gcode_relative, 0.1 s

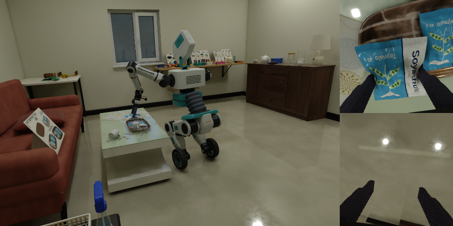R 422 -378 137, -35 -49 -80, 91 -37 -17, 90. L 331 473 79, 8 34 -94, -98 22 -1, 88. Base. Camera -1614 1156 685, 83 -48 -28, -51 -86 -5

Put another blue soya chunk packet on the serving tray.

T2 G91 G1 X-2.7 Y-5.8 Z-2.3 A0.0 B0.0 C0.5 S87.7
